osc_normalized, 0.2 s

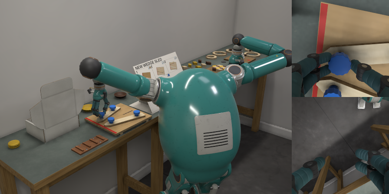R 318 -398 168, 0 0 -100, 0 100 0, 49, tips 0 -34 146, 12 32 147, -12 32 147. L 258 442 65, -1 0 -100, 63 -78 0, 28, tips 0 23 145, 12 -22 146, -12 -21 146. Base. Camera -1369 654 865, 88 -25 -40, -28 -96 0

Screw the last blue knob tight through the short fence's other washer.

[0.000, 0.000, 0.000, 0.000, 0.000, 0.000, 0.22, 0.000, 0.000, 0.000, 0.000, 0.000, 0.000, 0.000, 0.000, 0.000, -0.007, -0.002, -0.001, -0.012, -0.008, -0.535, 0.80, 0.000, 0.000, 0.000, 0.000, 0.000, 0.000, 0.000, 0.000, 0.000, 0.000, 0.000, 0.000]
